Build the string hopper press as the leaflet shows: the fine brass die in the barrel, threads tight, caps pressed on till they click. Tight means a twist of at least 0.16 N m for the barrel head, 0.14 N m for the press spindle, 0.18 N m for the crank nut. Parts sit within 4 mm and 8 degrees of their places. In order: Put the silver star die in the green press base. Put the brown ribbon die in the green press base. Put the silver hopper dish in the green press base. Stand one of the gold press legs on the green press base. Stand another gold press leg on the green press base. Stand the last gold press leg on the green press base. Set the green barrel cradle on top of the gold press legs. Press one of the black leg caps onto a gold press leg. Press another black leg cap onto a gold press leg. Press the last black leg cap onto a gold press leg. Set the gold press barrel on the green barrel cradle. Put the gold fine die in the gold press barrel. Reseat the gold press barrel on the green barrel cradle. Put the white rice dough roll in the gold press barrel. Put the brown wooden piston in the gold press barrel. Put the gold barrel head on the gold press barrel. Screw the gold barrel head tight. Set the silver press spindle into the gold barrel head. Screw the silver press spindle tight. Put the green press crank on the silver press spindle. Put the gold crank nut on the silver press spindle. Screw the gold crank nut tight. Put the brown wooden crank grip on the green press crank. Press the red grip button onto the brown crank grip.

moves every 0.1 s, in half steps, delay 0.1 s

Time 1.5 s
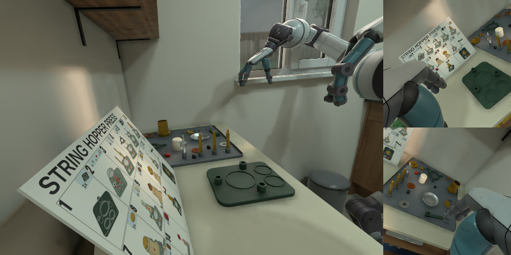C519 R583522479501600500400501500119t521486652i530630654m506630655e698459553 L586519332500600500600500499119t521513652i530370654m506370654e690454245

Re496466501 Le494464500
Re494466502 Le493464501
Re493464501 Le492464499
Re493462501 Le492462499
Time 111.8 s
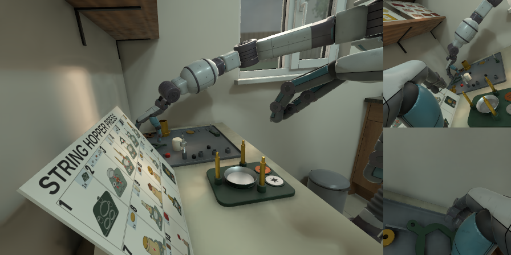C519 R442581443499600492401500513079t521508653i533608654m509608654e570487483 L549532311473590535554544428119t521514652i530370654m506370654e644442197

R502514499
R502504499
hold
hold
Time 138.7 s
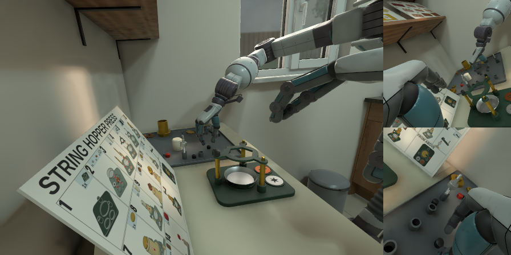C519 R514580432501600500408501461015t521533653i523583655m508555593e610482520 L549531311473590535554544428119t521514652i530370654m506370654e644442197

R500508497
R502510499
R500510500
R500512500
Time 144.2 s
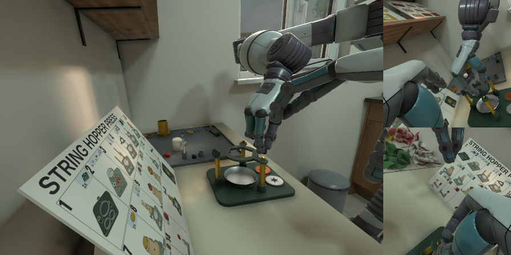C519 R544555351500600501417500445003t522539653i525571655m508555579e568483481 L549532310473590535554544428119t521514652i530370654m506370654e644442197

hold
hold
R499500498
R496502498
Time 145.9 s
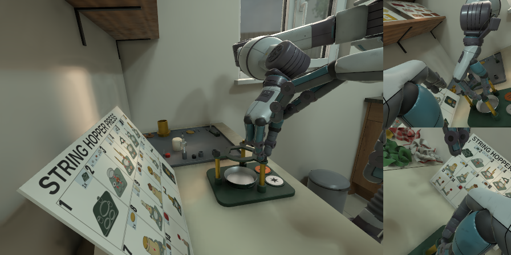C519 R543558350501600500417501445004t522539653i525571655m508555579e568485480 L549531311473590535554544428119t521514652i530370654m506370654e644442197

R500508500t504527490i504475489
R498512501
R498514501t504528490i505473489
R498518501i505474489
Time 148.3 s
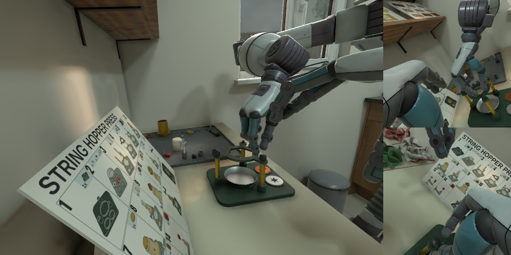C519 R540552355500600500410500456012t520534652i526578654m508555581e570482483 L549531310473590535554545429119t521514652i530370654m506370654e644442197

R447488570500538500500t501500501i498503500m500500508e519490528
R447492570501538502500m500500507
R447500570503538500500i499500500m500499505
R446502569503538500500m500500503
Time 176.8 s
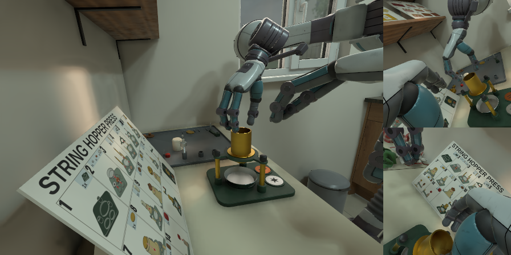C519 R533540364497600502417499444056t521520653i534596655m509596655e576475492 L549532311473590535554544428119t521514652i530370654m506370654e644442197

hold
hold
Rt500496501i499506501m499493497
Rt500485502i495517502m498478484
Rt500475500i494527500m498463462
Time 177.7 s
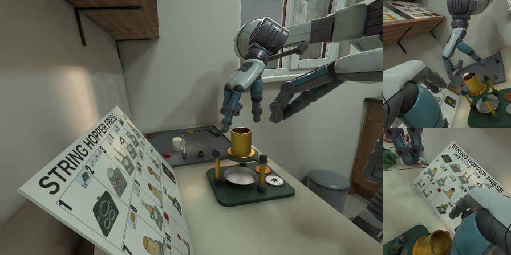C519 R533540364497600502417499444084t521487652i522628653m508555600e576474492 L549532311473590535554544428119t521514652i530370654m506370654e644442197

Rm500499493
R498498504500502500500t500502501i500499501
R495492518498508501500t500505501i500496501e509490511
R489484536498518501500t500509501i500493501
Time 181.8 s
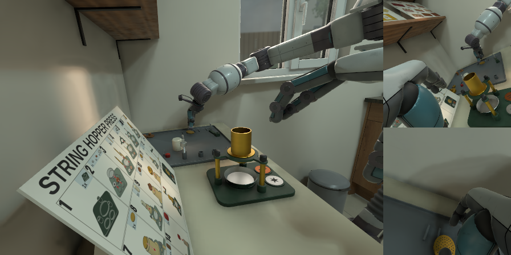C519 R491583491480598497494502600028t524525634i525592635m508554593e602493513 L549532311473590535554544428119t521514652i530370654m506370654e644442197

R499504498501500492500
R497504497502500485500
R496506495504500480500
R495506494504500480500
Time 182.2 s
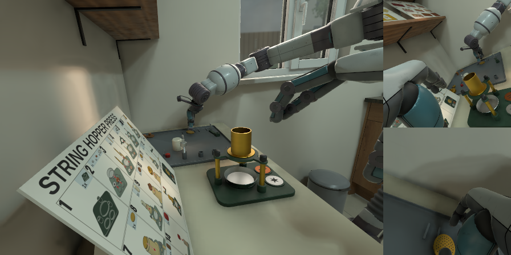C519 R491584491487599498494501600028t524525634i525592635m508554593e598493510 L549531311473590535554544428119t521514652i530370654m506370654e644442197

R496506493504500480500
R497506497504500483500e470496478
R499508498502500490500
R500510500
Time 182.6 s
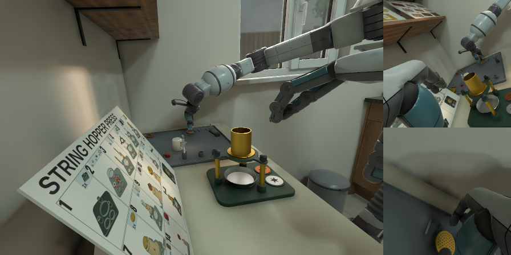C519 R491585490500600500494500600028t524525634i525592635m508554593e592493506 L549532310473590535554544428119t521514652i530370654m506370654e644442197

R500510500
R500512500
R500512500
R500512500
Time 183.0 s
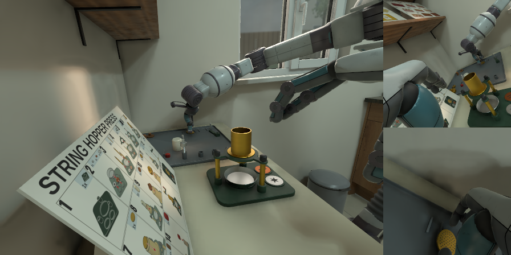C519 R491588490500600500494500600028t524525634i525592635m508554593e592494506 L549531311473590535554544428119t521514652i530370654m506370654e644442197

R500510500
R500510500
R500510500
R500510500
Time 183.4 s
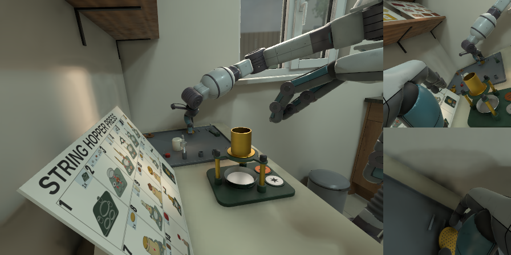C519 R491590490500600500494500600028t524525633i525592635m508554593e592495505 L549531311473590535554544429119t521514652i530370654m506370654e644442197

R501500502t500499500
hold
hold
hold
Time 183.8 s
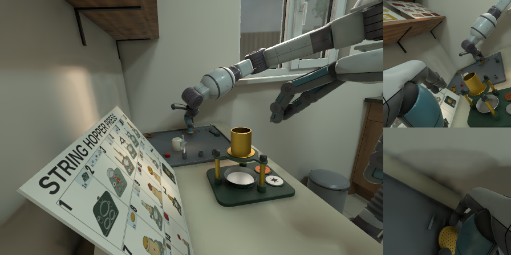C519 R491590490500600500494500600029t524524633i525592635m508554593e592495505 L549532311473590535554544429119t521514652i530370654m506370654e644442197

hold
Rt500500501
hold
hold
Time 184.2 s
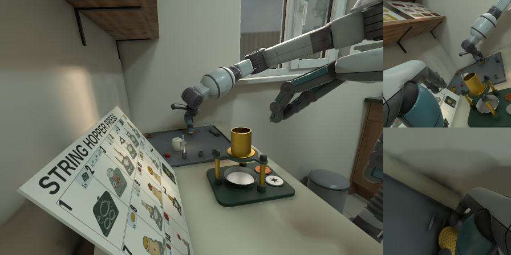C519 R491590490500600500494500600029t524524633i525592635m508554593e592495505 L549531311473590535554544428119t521514652i530370654m506370654e644442197

R499500498t500502500i500498500
R499500498499500498500t500504500i500495500
hold
Rt500505500i500495500
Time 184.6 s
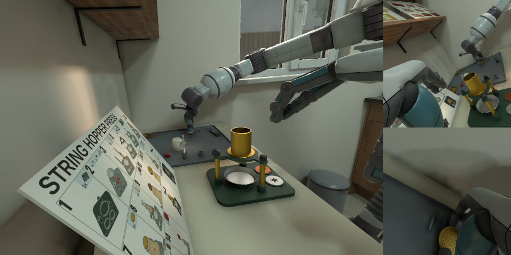C519 R491589489501600500494500600025t524526634i525589635m508554593e592495505 L549532311473590535554544428119t521514652i530370654m506370654e644442197

Ri500495501
Ri500501500
Rt500503500i500501500
Rt500503500
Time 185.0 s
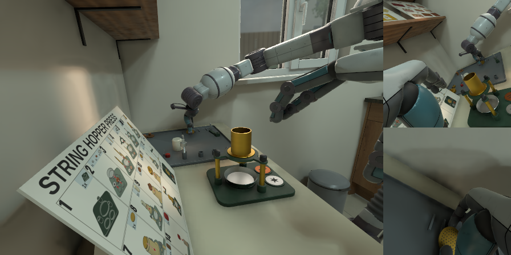C519 R491589489501600500494500600020t524530633i525588635m508554593e592495505 L549532311473590535554544428119t521514652i530370654m506370654e644442197

Rt500503500
R498502501t500503500
Rt500503500
hold
hold
Rt501502500
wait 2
Rt501491500i500503499
Rt500487501i499505499
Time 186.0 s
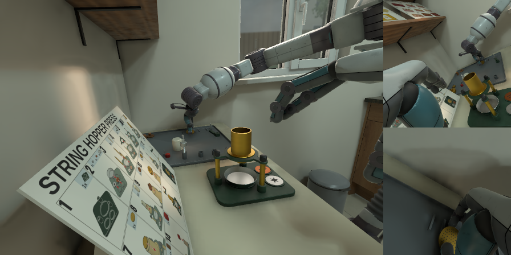C519 R491589489501600500494500600017t524534633i525588635m508554593e592495505 L549532310473590535554544429119t521514652i530370654m506370654e644442197

Rt500486501
Rt500491500
Rt500497500
R500498500t500503500
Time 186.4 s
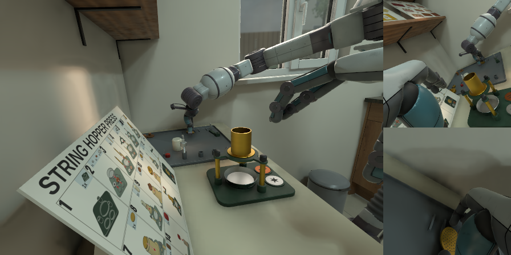C519 R491590490501600500494500600034t524519633i524593635m508554593e592495505 L549531311473590535554544428119t521514652i530370654m506370654e644442197

R500494500t500505500
R500490500
R500484500
R500478500
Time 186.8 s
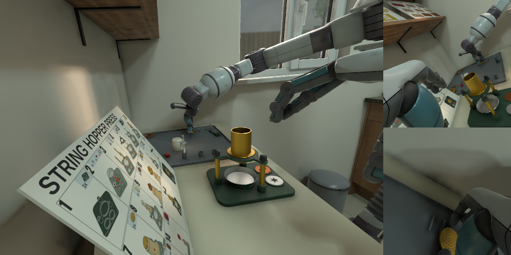C519 R491588490501600500494500600029t524524633i524593635m508554593e592495505 L549531311473590535554544428119t521514652i530370654m506370654e644442197

R500480500
hold
hold
hold
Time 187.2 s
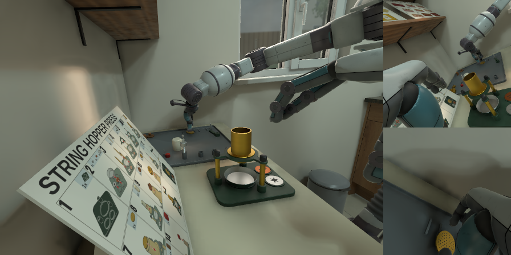C519 R491585490501600500494500600029t524524633i524593635m508554593e592494506 L549532311473590535554544429119t521514652i530370654m506370654e644442197

hold
R502508496501500513500
R505516493501500523500
R507520496501498528500
R502516499501498526500
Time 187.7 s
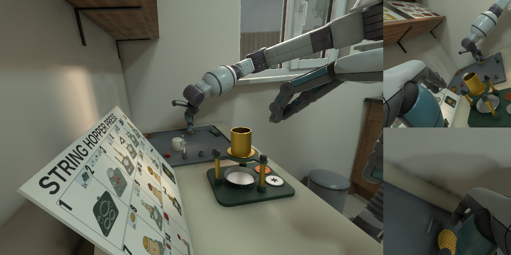C519 R491587489491600500494499600029t524524633i524593635m508554593e596495509 L549532310473590535554544429119t521514652i530370654m506370654e644442197

R503510500500500516500
hold
R498500501
hold
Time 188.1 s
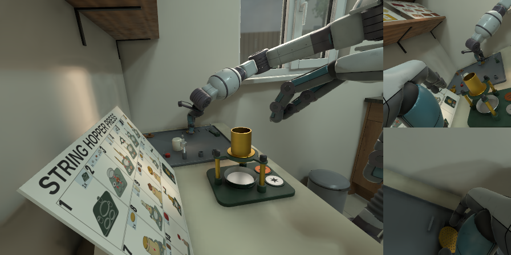C519 R491589489481598501494498600029t524524633i524593635m508554593e598496510 L549531311473590535554544428119t521514652i530370654m506370654e644442197

hold
R500500500
Rt500503500i501496501
Rt500504500i501495501
hold
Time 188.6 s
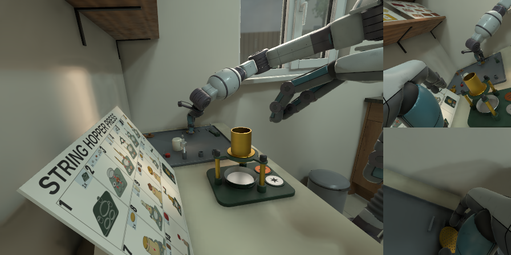C519 R491589489481598501494498600025t524526633i525590635m508554593e598496510 L549531311473590535554544428119t521514652i530370654m506370654e644442197

Rt500504500i500495500
Rt500501500i500498499
Rt500505498i500494497m500500498
Rt501509497i502490496m500499496
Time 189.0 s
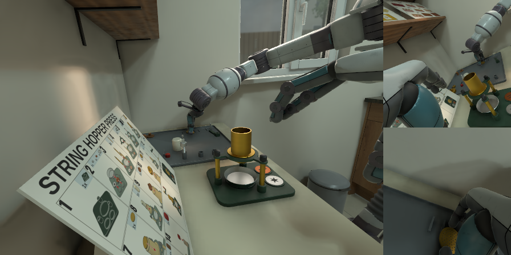C519 R491589489481598501494498600024t524527634i525588635m508554592e598496510 L549532311473590535554544428119t521514652i530370654m506370654e644442197

Rt501510497i502489496
Rt501511496m500500496
Rm500500496
Rm500500496
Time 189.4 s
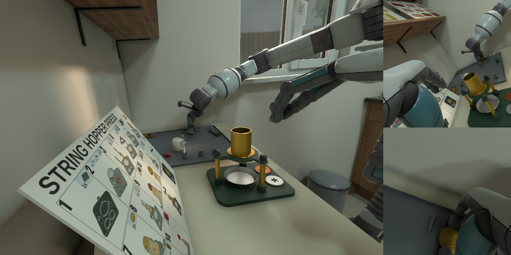C519 R491589489481598501494498600024t524527634i525589635m508554587e598496510 L549532311473590535554544428119t521514652i530370654m506370654e644442197

Rt500511497m500500496
hold
R500492500m500500496
R502480499500498500500e502484506
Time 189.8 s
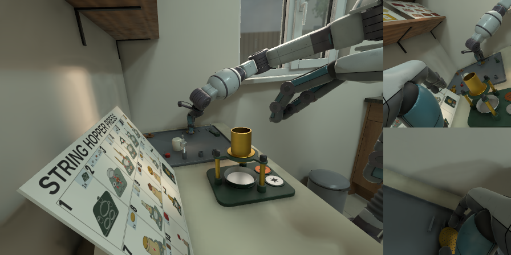C519 R491588489481598501494498600024t524527634i525588635m508554583e598496510 L549532311473590535554544428119t521514652i530370654m506370654e644442197

R505468488500490500500m500501497
R511462467502480499500
R519462446503472497500
R523462432503466497500m500501499
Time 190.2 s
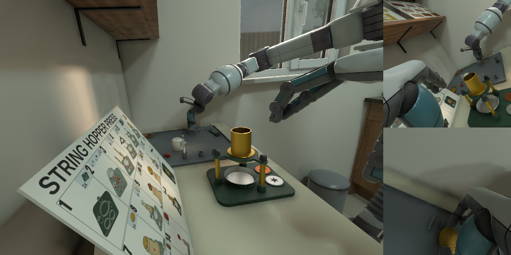C519 R493581482482598499481497598024t524527634i525588635m508555580e601492513 L549532311473590535554544428119t521514652i530370654m506370654e644442197

R526464424503462497500e515480514
R525466419503460497500e512480511
R525466419503462497500e511484509
R526466421503462497500e508486509
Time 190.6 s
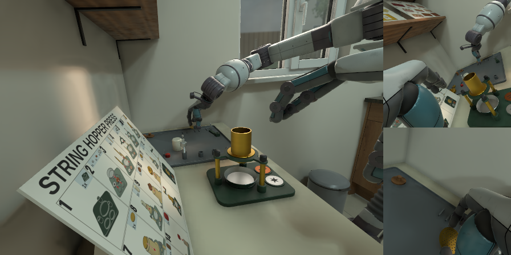C519 R498574466484599498455495589025t524527634i525588635m508556579e603488515 L549531311473590535554544428119t521514652i530370654m506370654e644442197

R528468420503462497500e507488508
R527468418503460497500e504488505
R525464419503460497500e501486502
R528468420503462497500e498488501
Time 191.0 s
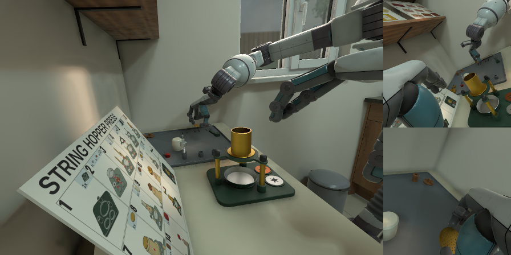C519 R504567449486599497432493573025t524527634i525588635m508556579e604486516 L549531311473590535554544428119t521514652i530370654m506370654e644442197

R528468420503462497500e497490500
R527468418502462496500e493488498
R525466419502462496500e492486497
R525468419503460497500e490490495
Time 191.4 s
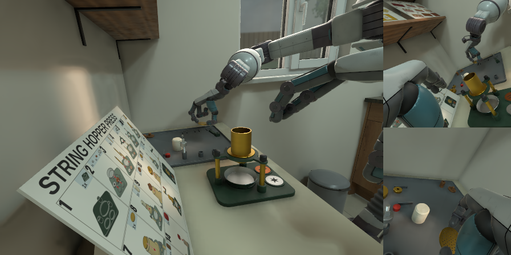C519 R510560432490599496414493551025t524527634i525588635m508556579e602484515 L549532311473590535554544428119t521514652i530370654m506370654e644442197

R525464419502460499500e488488492
R528468420502462496500e484486490
R528466420503462497500e479486489
R525464419503462497500e478484487
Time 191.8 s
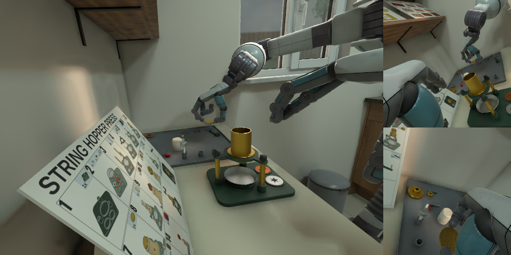C519 R516553415492600496403493525025t524527634i525588635m508556579e599481513 L549531311473590535554544428119t521514652i530370654m506370654e644442197

R527468418502460496500e476486484
R525464419503462497500e474482483
R527468418503462497500e470486478
R525466417502462499500e469484477
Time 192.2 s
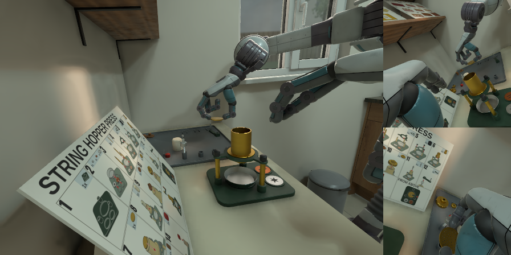C519 R521546398495600497400495497025t524527634i525588635m508556579e593478509 L549531311473590535554544428119t521514652i530370654m506370654e644442197

R528472417502460496500e466484474
R528476417502460496500e464484468
R527480415503462497500e460486463
R527488415503464497500e459490462
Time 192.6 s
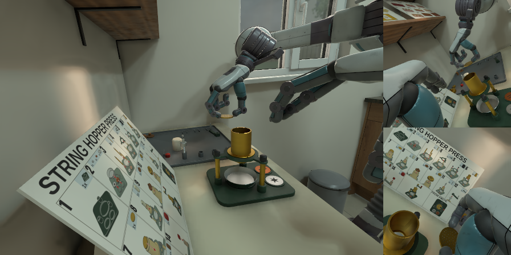C519 R528541381497600498405497469025t524527634i525588635m508556579e585474502 L549531311473590535554544428119t521514652i530370654m506370654e644442197

R525496422503466497500e460494461
R522502431500468497500e466496461
R516510446500474497500
R511520467502482499500
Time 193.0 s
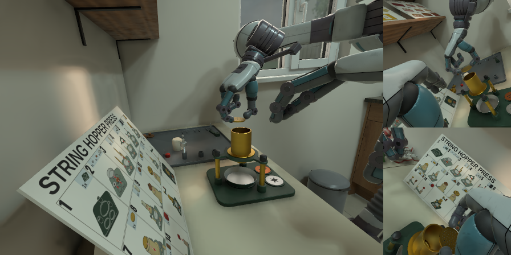C519 R532541366499600500415499448025t524527634i525588635m508556579e577474494 L549532310473590535554544428119t521514652i530370654m506370654e644442197

R505520485
R502512496499498498500
R500502500
hold
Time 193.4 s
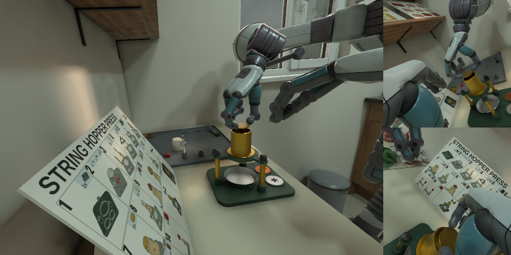C519 R533544364500600500416500445025t524527634i525588635m508556579e576475493 L549531311473590535554544428119t521514652i530370654m506370654e644442197

hold
R500506497
R502510496502500499500
R502512496
R500508497
